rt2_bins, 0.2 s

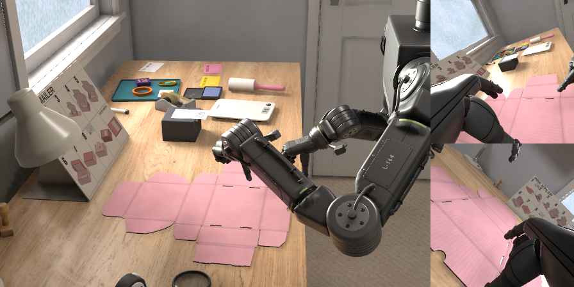R 355 -61 821, 27 4 -96, 95 16 28, 61, tips 13 -11 103, 13 89 104, 5 36 63, -8 33 55, -18 32 50. L 465 104 928, -10 -39 -92, -61 75 -25, 81, tips 13 11 103, 20 -89 104, 5 -90 105, -9 -34 56, -18 -32 50. Base. Camera 285 1382 1590, 16 -89 -43, -99 -17 -2

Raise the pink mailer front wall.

0 128 128 128 128 128 128 64 128 128 128 128 128 128 128 128 128 128 128 128 128 128 128 126 106 119 143 122 106 0 128 128 128 128 128 128 128 128 128 128 128 128 128 128 128 128 128 128
